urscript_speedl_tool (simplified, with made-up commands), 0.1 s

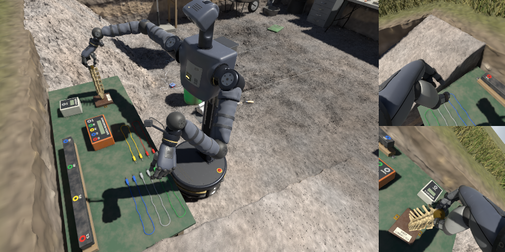R -651 774 1291, 0 100 0, -82 1 -58, 19, tips 15 30 124, 24 63 126, 7 65 125, -10 40 59, -21 40 54. L -118 704 416, -50 86 -8, -21 -3 98, 8, tips 15 -30 124, 16 -63 125, 6 -44 74, -10 -40 66, -21 -39 60. Base. Camera 1831, 3 72 69, 100 -4 0

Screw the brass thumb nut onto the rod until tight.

right: speedl(in_tool([0.002, -0.005, 0.001, 0.02, 0.01, 1.39]), a=5)
right: rq_move(245)
right: set_thumb([0.003, 0.031, -0.015])
right: set_index([-0.004, -0.016, -0.005])
right: set_middle([0.000, -0.019, -0.005])
right: set_ring([0.000, 0.000, 0.000])
right: set_little([0.000, 0.000, 0.000])
left: speedl(in_tool([0.000, 0.000, 0.000, 0.00, 0.00, 0.00]), a=5)
left: rq_move(233)
left: set_thumb([0.000, 0.000, 0.000])
left: set_index([0.000, 0.000, 0.000])
left: set_middle([0.000, 0.000, 0.000])
left: set_ring([0.000, 0.000, 0.000])
left: set_little([0.000, 0.000, 0.000])
set_base([0.000, 0.000, 0.00])
